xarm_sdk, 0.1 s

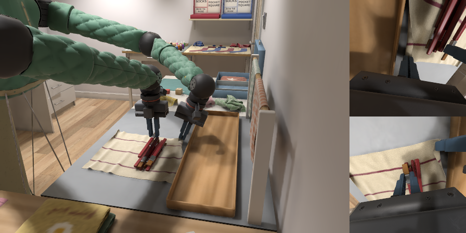R 688 -154 51, 5 0 -100, 99 -13 5, 13. L 790 -115 27, -33 3 -94, -94 10 34, 2. Base. Camera 875 -1063 494, -11 92 -38, 99 12 -1
right.set_servo_cartesian([688.5, -153.8, 51.3, 177.2, -0.1, 82.8])
right.set_gripper_position(97)
left.set_servo_cartesian([790.2, -115.2, 27.1, 160.4, -0.3, -95.8])
left.set_gripper_position(18)
base.move(0.0, 0.0, 0.0)

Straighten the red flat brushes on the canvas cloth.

right.set_servo_cartesian([701.3, -163.6, 50.0, 176.8, -0.3, 81.9])
right.set_gripper_position(72)
left.set_servo_cartesian([790.2, -115.0, 27.2, 160.4, -0.3, -95.8])
left.set_gripper_position(42)
